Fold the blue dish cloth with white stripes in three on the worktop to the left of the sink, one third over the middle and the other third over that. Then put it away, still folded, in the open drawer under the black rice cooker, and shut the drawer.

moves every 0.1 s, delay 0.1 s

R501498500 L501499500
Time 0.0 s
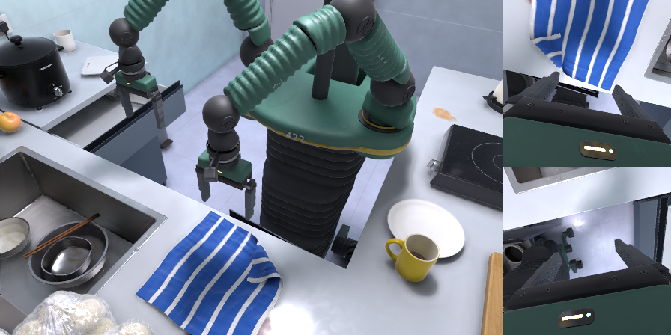C544 R421667475500600500412500548110e480553500 L486672394500600500412500548110e549570427

B502495499
B507483496
L500498501 B512470494
B514463493
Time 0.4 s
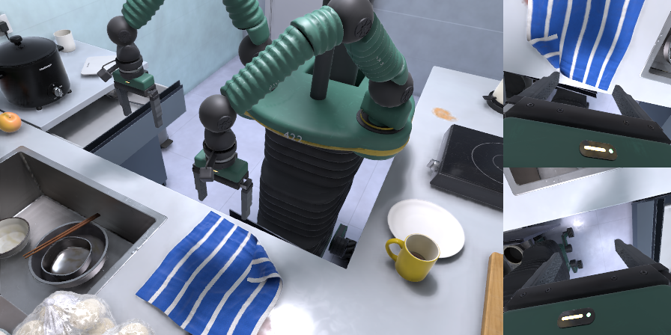C544 R413666476499600501413499549110e472553501 L478672395499600500413499549110e541570428

R492504504 B513466493
B508478495
hold
L512496498
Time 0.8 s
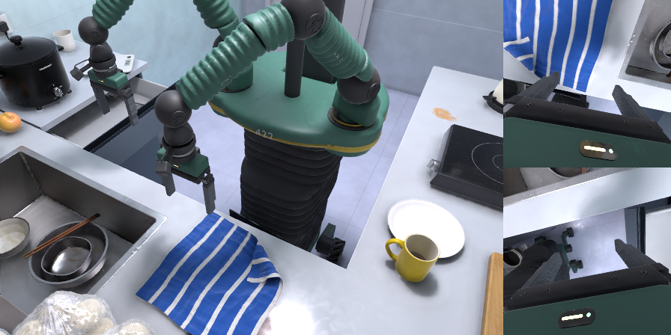C544 R399669482502600500413502550110e461553504 L462673400502600500413502550110e529570430

hold
hold
hold
hold
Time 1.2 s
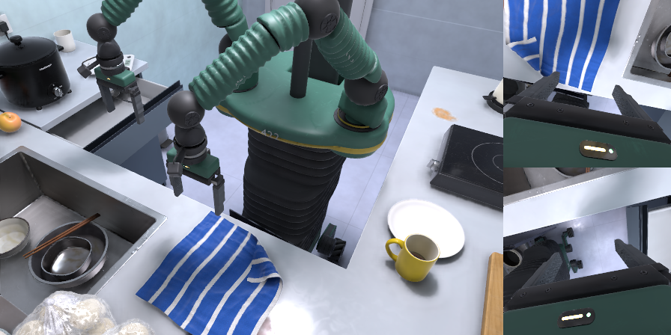C544 R405666479500600501413499550110e463552504 L468672397499600500413499550110e531569429

hold
hold
hold
hold
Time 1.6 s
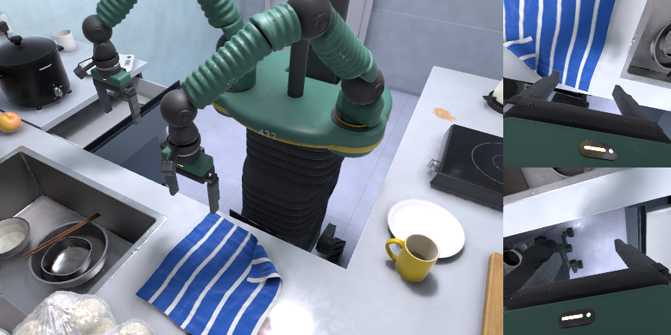C544 R402667481501600500413501550110e462553504 L466672399500600500413500550110e530570430

R507499491500497500500 L504500497500503500495 B500500500
R511501482500493500493 L505501495500507500484
R516504469500488500500 L507502492500512500500
R521506459500484500494 L509503489500516500489
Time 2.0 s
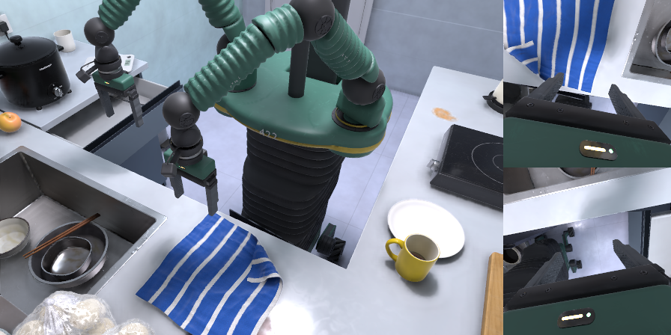C544 R406668473501600500409500541103e462553502 L468673396500600500419500558094e530570428

R526507453500482500500 L511504487500519500500
R527506451500482500495 L512505486500519501489
R526506451499482500500 L512505487500519501500
R525506451499482500495 L511504488500519500488
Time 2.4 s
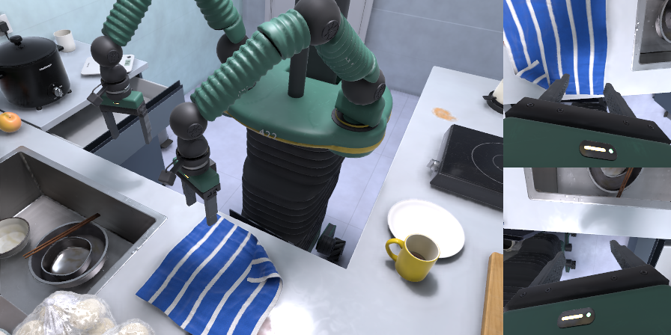C544 R417672453501600501401500515092e460555496 L472675390500600500438500578072e533571424

R525507452499482500500 L511504488500519500500
R526507452499482500495 L510504487500519500489
R526506451499482500500 L511505486500519500500
R525506451499482500495 L511504487500519500489
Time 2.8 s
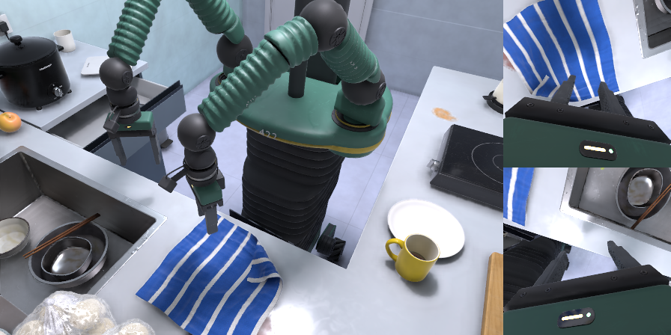C544 R428676429501600501401501485077e457559486 L476678384500600500466500594042e535572420

R526507452500482501500 L511504487500519500500
R526507452500482501495 L511504488500519500489
R526506452499482500500 L511505488500519500500
R525506452499482500494 L510505488500519501488
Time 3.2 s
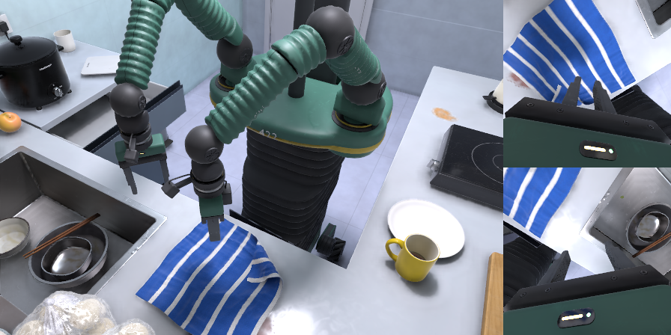C544 R438679410500600501407501462072e454566473 L480680379500600500491500600027e538574415

R525506452499481500500 L509504489499519501500
R525507452499481500495 L510505490499519500492
R524508454499482500500 L509505490500519500500
R522510457499482500500 L509506489500518500495
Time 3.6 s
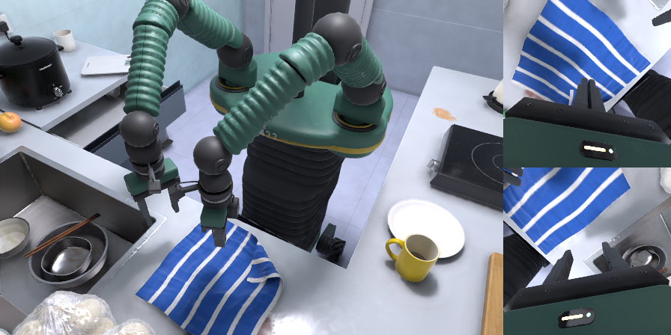C544 R448682390500600501421501438061e455578458 L484683374500600500519500598003e541575411

R520513462499483501500 L512510485500517500500
R517516467499485501500 L515515481500516500500
R514521472499486500500 L516521480500515500500
R512524477499486500500 L515524482500514500500
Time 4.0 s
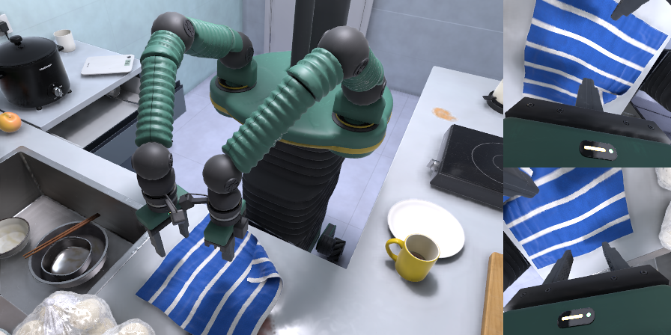C544 R456691374500600501440501420061e458591447 L490692365500600501545499589000e543580405

R508519485499489500500 L511520486499511500500
R504512492499493500500 L507512492499507500500
R502505497 L503504498
L501500501
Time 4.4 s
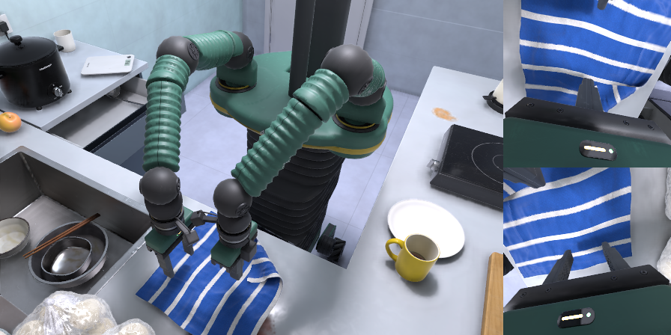C544 R458697370500600501447501415061e460599442 L492697362500600500553500585000e544584402

hold
R499498502
hold
hold
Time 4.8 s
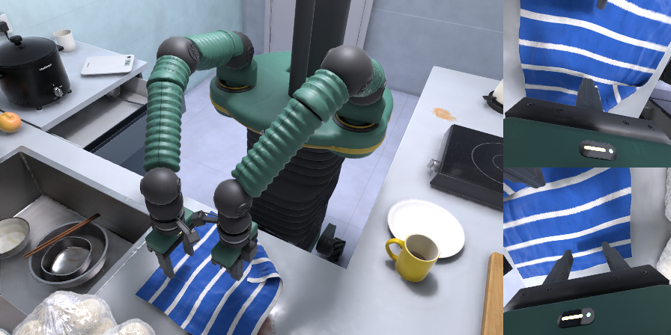C544 R458696370500600501447501415061e460598443 L492697362500600500552500585000e544584402

R500498502 L500497502
R500497502
R500497502 L500497502
hold
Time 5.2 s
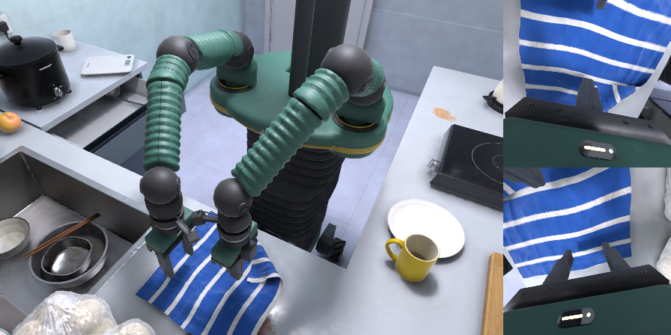C544 R458696370500600501447501415061e459598443 L492696362500600500552500585000e544584402

hold
hold
R501502501 L501503501
R500512499499499500500 L501513500500499501500
R500521498499498500500 L500521500
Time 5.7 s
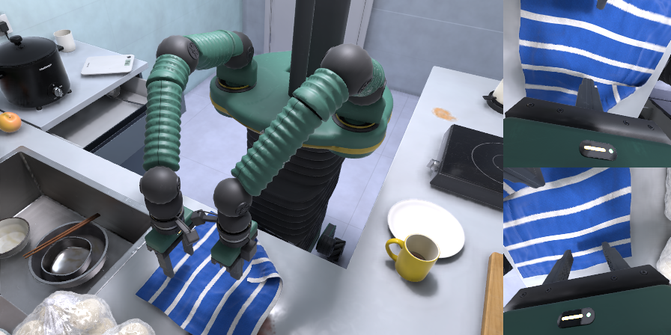C544 R458697370500600501447500415061e459599442 L492698362500600500552500585000e544585401

R500522497500498500500 L500521499500498500500
R500518498500498500500 L500518500
R500511500 L500513501
R500502501 L501507501
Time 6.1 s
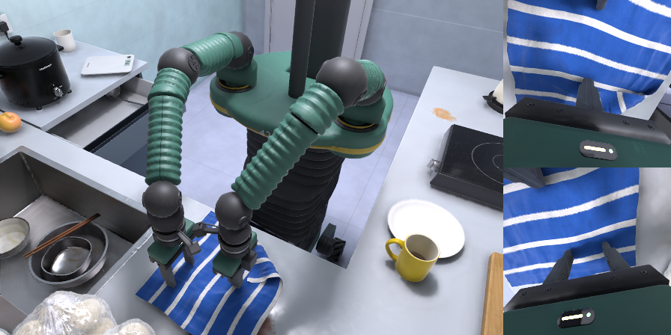C544 R457706369500600501450501413061e460605440 L492707362500600501550499586000e542590399

R500496501 L501504501
R500497501 L501503501
R500501500 L501502501
R500502500
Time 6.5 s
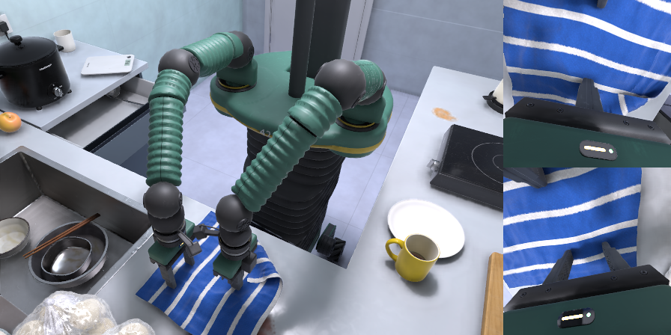C544 R457706369500600500450500413061e460605440 L492707362500600500550500586000e542590399

R500501501 L501501501
R500501501
R500501501
R501502501500500500497
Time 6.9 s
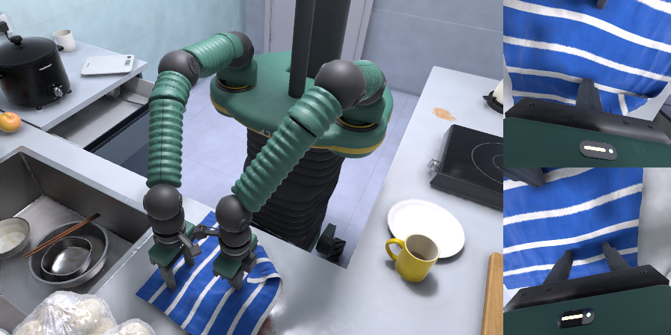C544 R457707369500600500450500413061e460606440 L492707362500600500550500586000e542590399

hold
hold
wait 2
L502500502
L503499503
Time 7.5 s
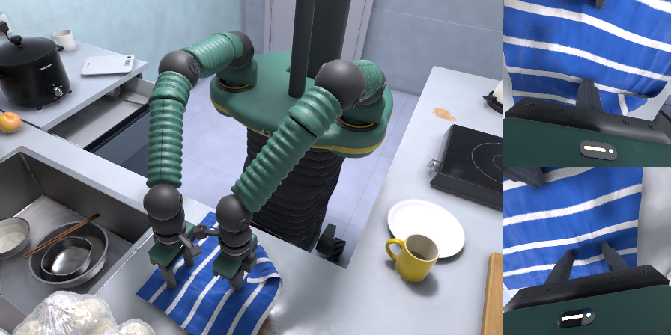C544 R457707369500600500450500413059e460606440 L492707362500600500550500586000e542590399

L508498505
L514497508
L519497510
L521498511
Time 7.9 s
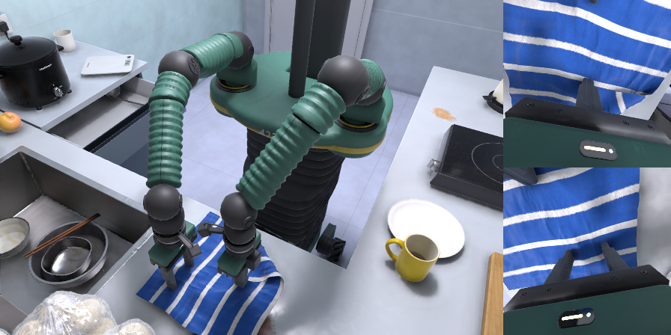C544 R457707369500600500450500413058e460606440 L496707364500600500550500586000e545586400

L524498512
L527498514
L529498515
L529499515
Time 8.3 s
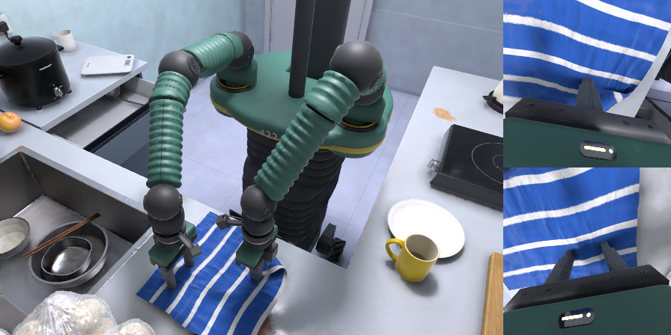C544 R457707369500600500450500413058e460606440 L507707370499600500550500586000e551580402

L529499515
L528499515
L528498515
L528499516
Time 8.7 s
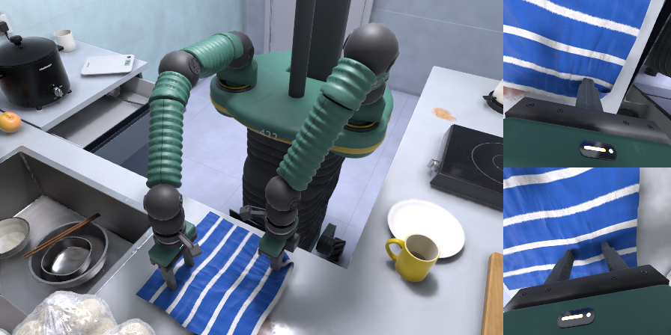C544 R457707369500600500450500413058e460606440 L521706377499600500550501586000e556574405

L528499515
L528499515
L528498515
R501500502500500500490 L527496514500500500519
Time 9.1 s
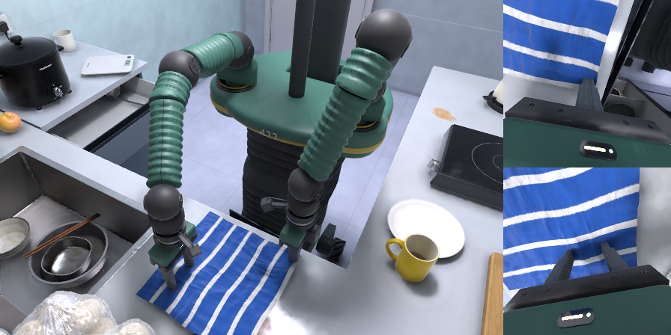C544 R457707369500600500450500413058e460606440 L531706382499600500550500586000e561569408

R503490506500500500490 L520487510
R505478512500500500490 L511478507500500499525
R509474522500500500482 L499477505
R514480532 L489483503
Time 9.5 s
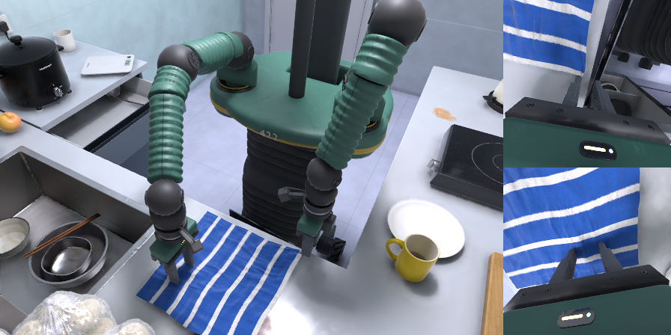C544 R459702372500600500450500413036e459597444 L538700386500600500550501586030e566563415

R518490540 L483492501
R520497544 L480498500
R521501546 L478502500
R521501546 L477502500
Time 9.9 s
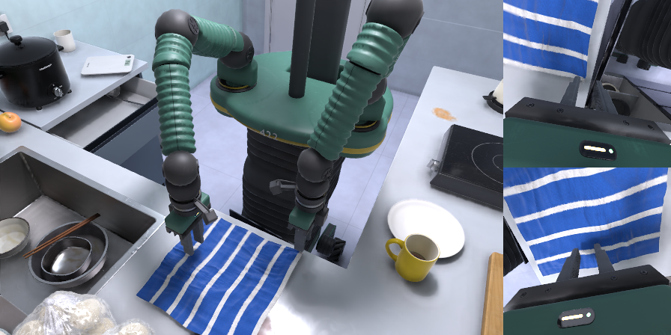C544 R467699389500600500450500413030e460581452 L531698386500600500550500586030e562564414

R521501545 L478503500
R519501542 L479502500500500501500
R515500532 L484502500
R510500521 L490501500
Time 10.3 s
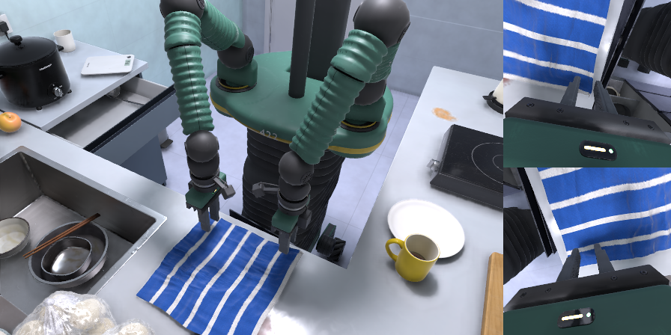C544 R475700406500600500450500413030e464572458 L522700385500600500550500586030e557567412

R505500510 L496500501
R501499504
hold
hold
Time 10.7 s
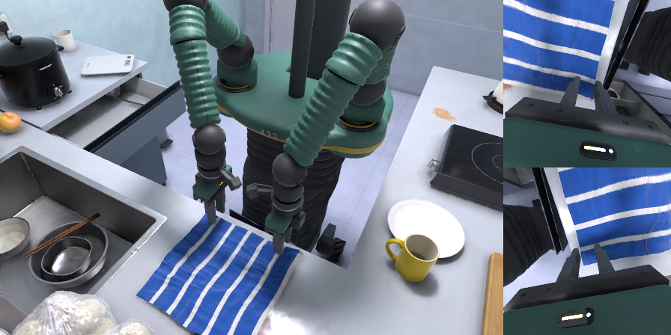C544 R477700410500600500450500413030e465571459 L520700385500600500550500586030e557567412

hold
hold
R501499500
hold
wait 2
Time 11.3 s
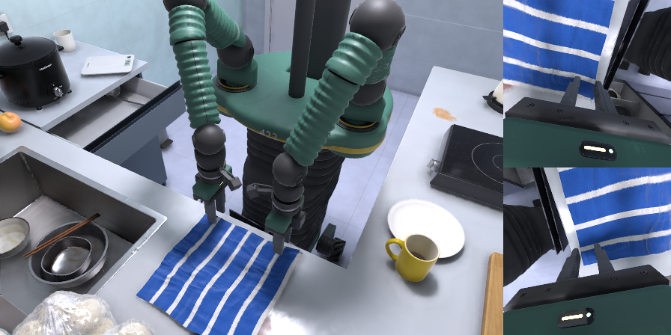C544 R477700410500600501450500413030e465572459 L520700385499600500550500586030e557567412

R499507499500499500500 L501506502500499500500
R499515497 L502514503
R499516497500499500500 L502516503500499500500
R498513498499498500500 L502513503500498500500
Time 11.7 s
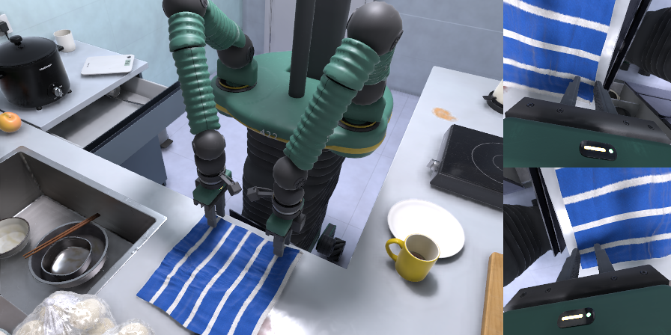C544 R476705409500600501451501413030e464575455 L521705386500600500549500587030e555570410

R499508499 L501508503
R500505501 L501504502
L500502502
R500503501500500500491 L500502501500500500492
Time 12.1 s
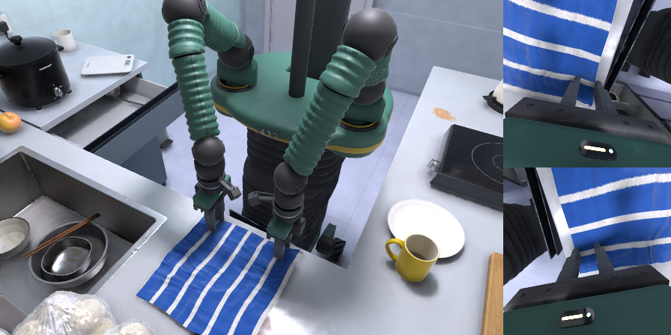C544 R476707408500600500452500412028e464577454 L521707386499600500548500588030e553571409

R499503499 L499502499
R498502497500501500493 L498502497500500500490
R497503496 L497502495
R497503496500500500493 L497502495500500500492
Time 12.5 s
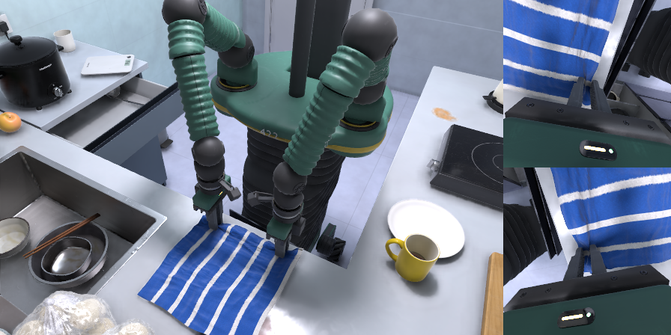C544 R476707408500600500452500412015e464577454 L521707386500600500548500588016e553572408

R497502496 L497502495
R497503496 L498502495500500500495
R497503495 L497502495
R497503496 L498502495
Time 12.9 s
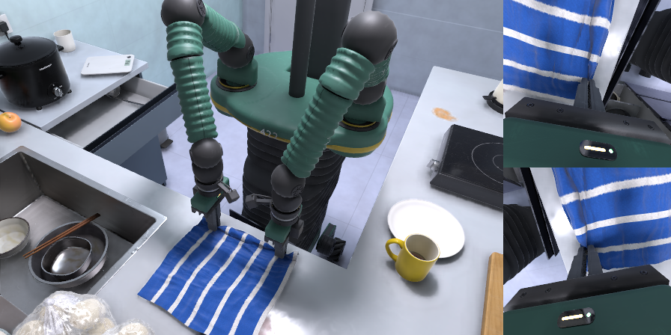C544 R475707406500600500452500412007e463578453 L520707384500600500548500588002e553573407

R498503497 L498502497
R498503498 L499502498
hold
hold
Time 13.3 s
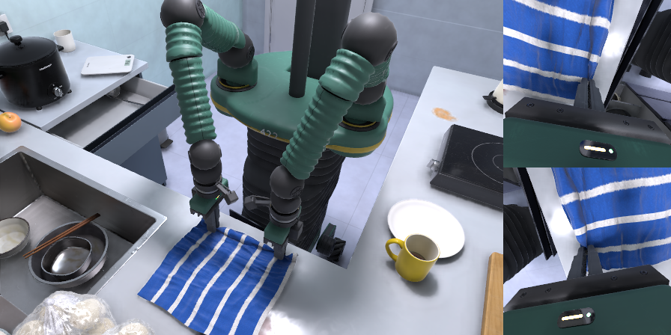C544 R475707405500600500452500412007e463579453 L519707383500600500548500588002e553573407

hold
R501498503 L501498502
R504494508 L504494507
R510489520500500501495 L511488519
R517484532 L517483531
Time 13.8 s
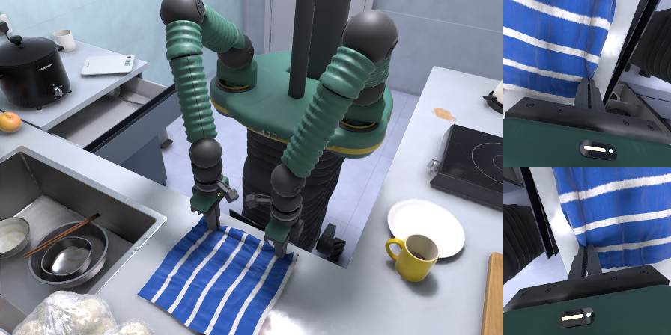C544 R476705408500600501452500412002e465575456 L521705386500600500548500588002e555570410

R520479537501500500500 L520479538501500500500
R518476533503500498500 L518477534503500498500
R505473512507500496500 L506473511507500495500
R492471488512500493500 L493471487512500493500
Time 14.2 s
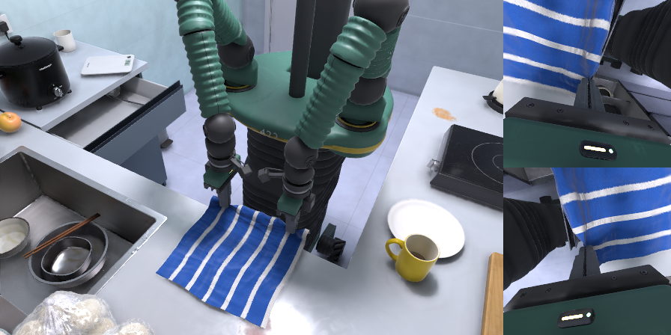C544 R483696420501600504452504412002e467567464 L528696398502600503548496588002e560561419

R484478470516500491500 L482478471516500492500
R480490463516500491500 L479489464517500492500
R481503465515500492500 L480502465515501492500
R483512470513500493500 L484512469513501493500
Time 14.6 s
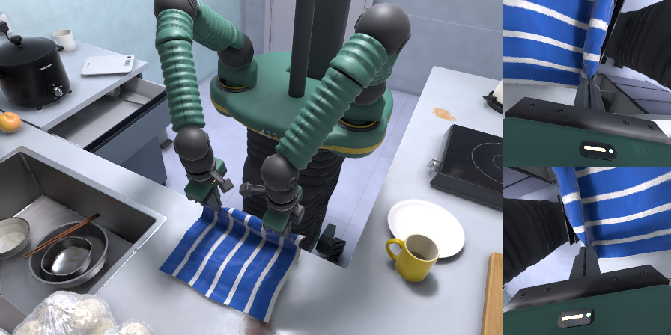C544 R475691406514596526454530416002e457582453 L520690384514596526546470584002e557574405

R486519476511500494500 L486519476511500494500
R488522480509501495500 L489522480509500495500
R489524482508500495500 L490524481508500495500
R490523484506500496517 L490523483506500496517
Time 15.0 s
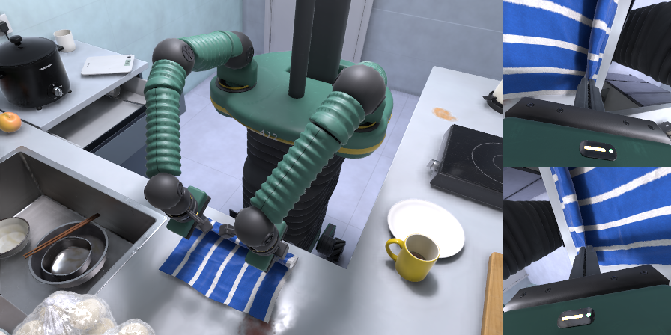C544 R470700396522589540457546422002e458607441 L515700374522589540543454578002e547597393

R495516492499500501500 L495515492499500501500
R499506501491500506529 L500505500490500505526
R501498506486500508500 L502498505485500508500
R501499505485500508507 L502499505485500509507
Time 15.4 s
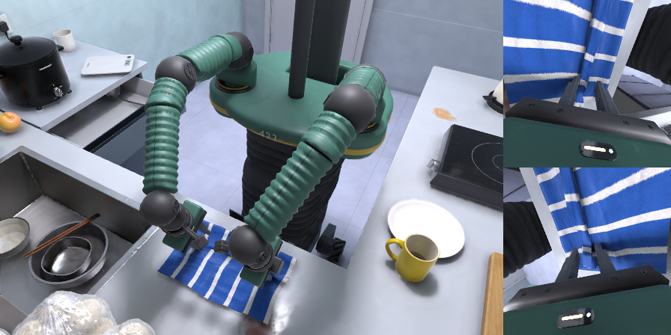C544 R469704395517593532455537418038e457603442 L514704372517593532545464582038e548594394

R496499495484500508500e496468515 L496499495485500509500
R492499486484500508500 L492499485484500508500
R490501482484500508500 L490500482484500508500
R490502482486500508500 L489502483486500508500
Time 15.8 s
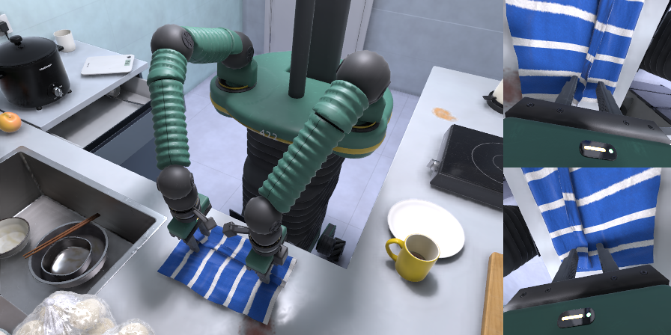C544 R466705390505599510452511413040e457591447 L511705368506599510548489587040e552584399

R492504487490500505500 L492505487490500506500
R495506492494500503500 L495506491495500503500
R497505496 L498504496498500501500
R500499499 L499499499
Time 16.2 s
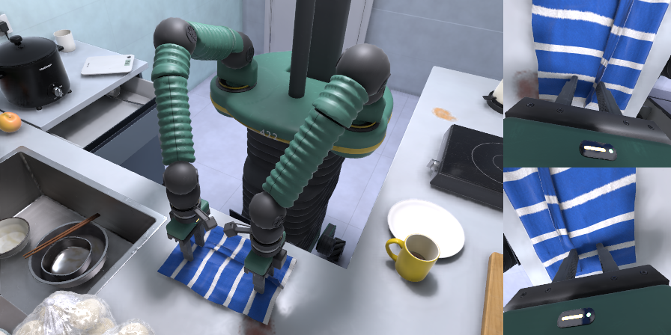C544 R464707385500600500452500412040e458590447 L508707363500600500548500587040e551583399

R499488499 L499486499
R497477495500500500496 L497476494500500500496
R491479484 L491479483500499500500
R485488474500499500496 L485489473500499500493
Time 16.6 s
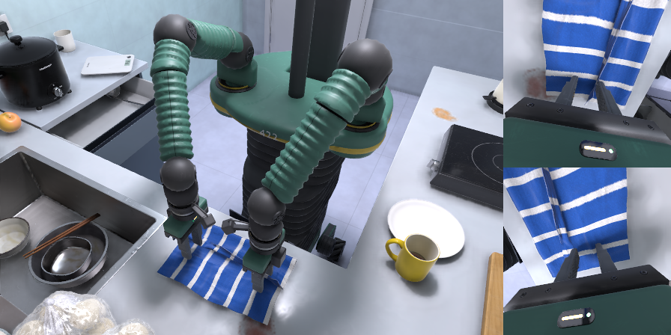C544 R462700382500600500452500412036e458589448 L507700360500600500548500588036e552582400

R483497469 L481497468
R483501470 L482500468
R487500478 L487500477
R493498487 L492499487
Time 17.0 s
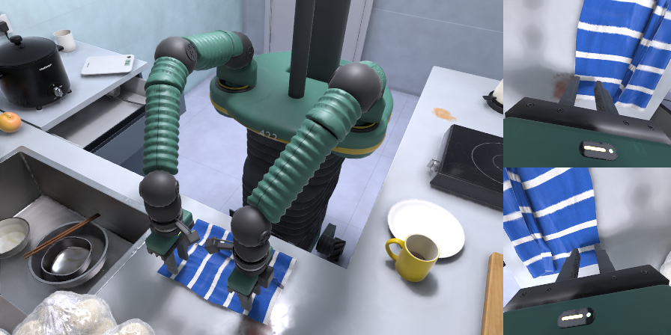C544 R455700370500600501453501412032e459601442 L499700347500600501548499588032e547592396

R497498495 L497498495
hold
hold
L500498501
hold
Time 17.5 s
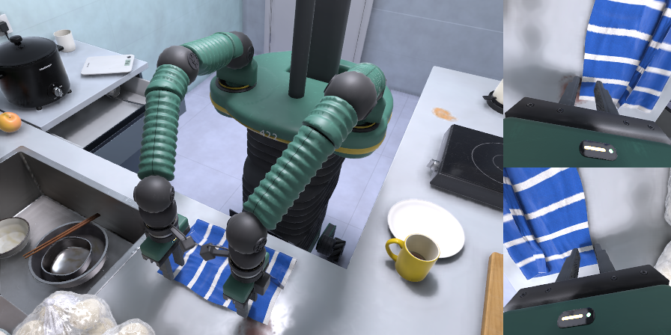C544 R454700368500600501453500412032e459603441 L499700345500600500548500588032e547594395

hold
R500498502
hold
R500498502
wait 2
R500506502500498500500 L501506504500498500500
R500514503500497500500 L503514506500497500500
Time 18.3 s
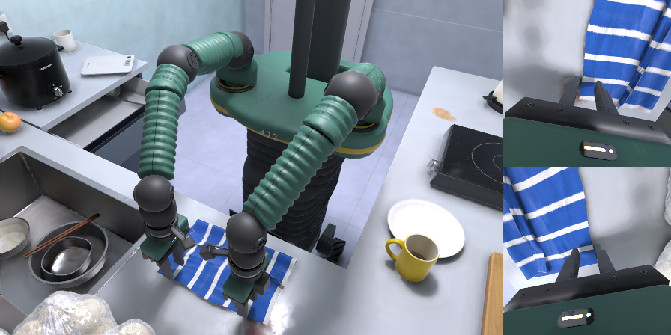C544 R454700368500600500453500412032e459603441 L499700345500600500547500588032e546594395

R500516503500497500500 L503516506500497500500
R500513502499498500500 L502513505500497500500
R500508502 L501509504
R500504502500499500500 L501505502
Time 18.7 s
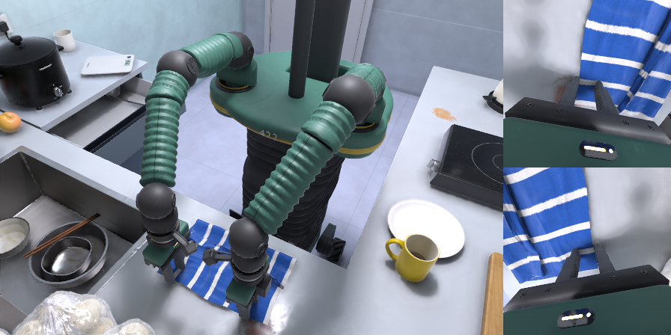C544 R454707369500600500456500410032e459606440 L500707347500600501543499590032e546596394

R500502501500499500497 L501503502500500500497
R500502501500500500490 L501503502500500500490
R500502502 L501503503
R501502503500500500492 L502503504501500500492
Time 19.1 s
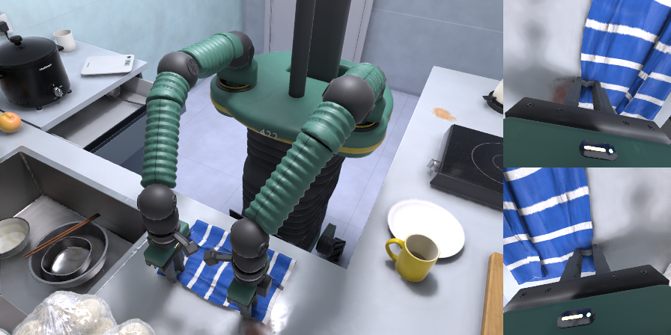C544 R454707369500600500457500410022e459606440 L500707348499600499543501590022e546596394

R502502505 L503503505
R502502505500500500495 L503503505500500500494
R502502506 L503503506
R502502505 L503503507501500499495
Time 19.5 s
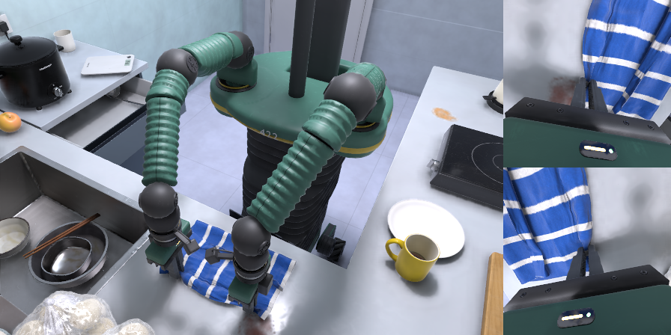C544 R455707371500600500457500410009e458604441 L500707349499600499543501590007e547594395

R502502506 L503503506
R502502505 L503503506
R501502505 L503503505
hold
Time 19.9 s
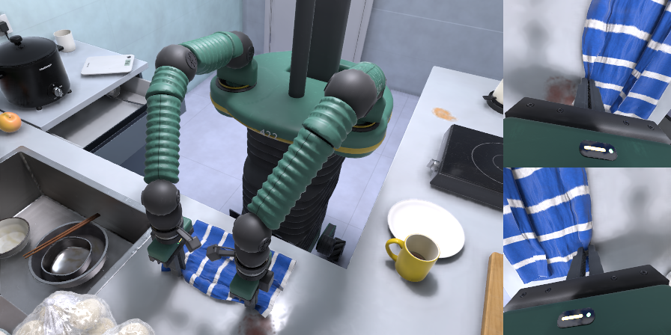C544 R456707372500600500457500410009e458603442 L501707351500600500543501590002e547593395

hold
hold
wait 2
Le496502501
Le488499506
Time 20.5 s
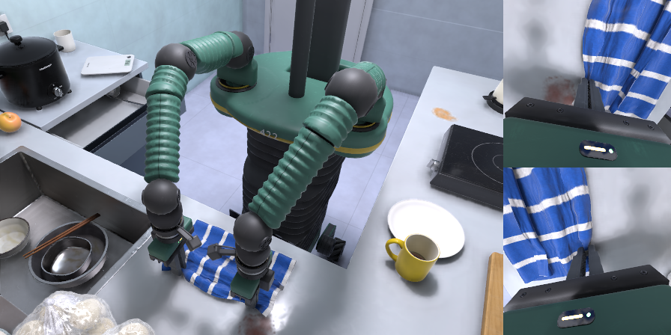C544 R456707372500600500457500410009e458603442 L501707351499600500543500590002e546593396

Le483498510
Le482499510
Le483501509
Re493507501
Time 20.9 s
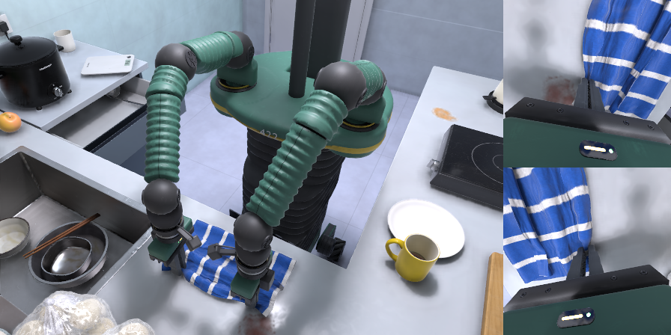C544 R456707373500600500457500410009e458603442 L501707351499600500543500590002e539591400

Re487510504
Re486512503
R500501501e488511503 L501501502500500500500
R500494501499500501500e492501504 L501494501499500501500
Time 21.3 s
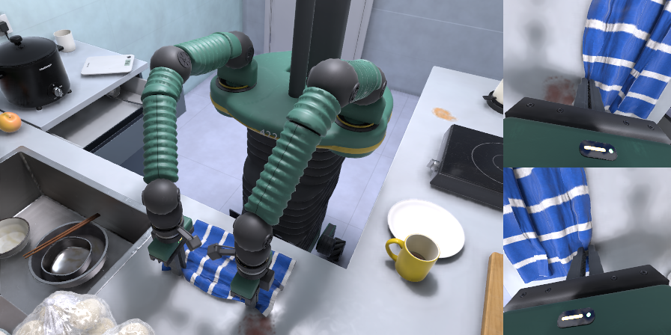C544 R456707373500600500457500410009e453606443 L501707351500600500543500590002e539591401

R500484501497500502500e495488507 L501485501498500501500
R503468504494500503500 L503469505495500502500
R506459512491500504500 L506459513492500504500
R511460523489500505500 L511461524489500505500
